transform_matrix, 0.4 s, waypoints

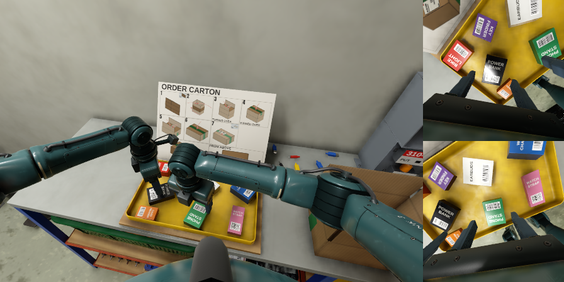R 422 46 103, 8 -4 -100, -42 -91 1, 75. L 504 174 103, 1 -5 -100, -94 -34 0, 78. Base. Head 0 44. Camera 111 0 655, 72 0 -70, 0 -100 0
right matrix: 0.907 -0.415 0.075 0.422 -0.413 -0.910 -0.045 0.046 0.087 0.010 -0.996 0.103; gripper: 0.075
left matrix: 0.336 -0.942 0.014 0.504 -0.940 -0.336 -0.052 0.174 0.054 0.005 -0.999 0.103; gripper: 0.078
base: 0.000 0.000 0.000
head: -0.001 0.769

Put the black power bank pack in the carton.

right matrix: 0.893 -0.439 0.098 0.422 -0.436 -0.898 -0.058 0.046 0.113 0.009 -0.994 0.035
left matrix: 0.347 -0.938 0.021 0.501 -0.935 -0.347 -0.066 0.175 0.069 0.003 -0.998 0.036
